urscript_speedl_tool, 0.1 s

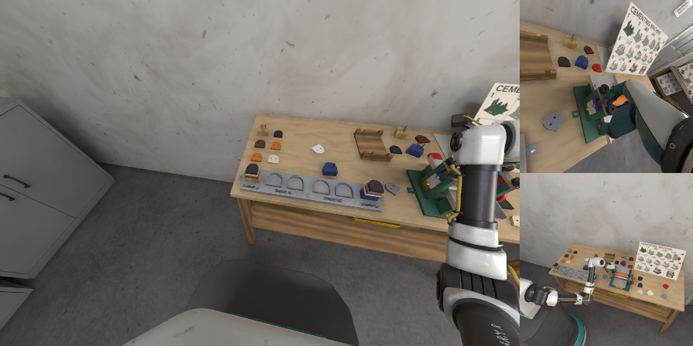R 566 419 312, 0 100 0, 81 0 59, 38, tips 15 21 124, 24 72 126, 8 77 126, -10 40 66, -21 39 59. Base. Camera 578, -1 80 60, 100 2 0

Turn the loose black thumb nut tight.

speedl(in_tool([-0.096, -0.008, 0.003, 0.00, 0.00, 0.00]), a=5)
rq_move(152)
set_thumb([0.000, 0.000, 0.000])
set_index([0.000, 0.000, 0.000])
set_middle([0.000, 0.000, 0.000])
set_ring([0.000, 0.000, 0.000])
set_little([0.000, 0.000, 0.000])
set_base([0.000, 0.000, 0.00])
